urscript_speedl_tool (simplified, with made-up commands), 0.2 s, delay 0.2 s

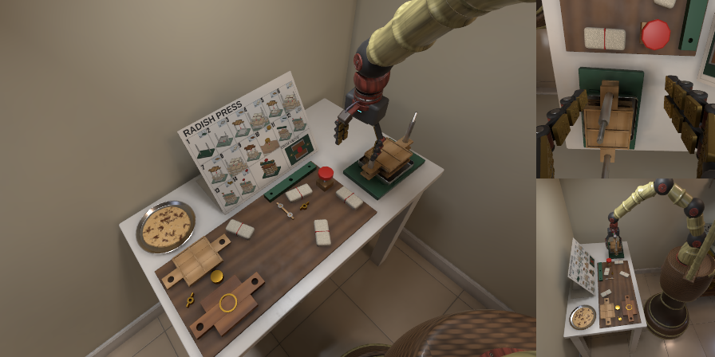R 204 618 594, 3 100 4, -69 -1 72, 97. Camera 801, -6 78 62, 100 8 0

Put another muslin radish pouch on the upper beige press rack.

speedl(in_tool([0.218, 0.088, 0.062, 0.02, 0.05, -0.24]), a=5)
rq_move(67)
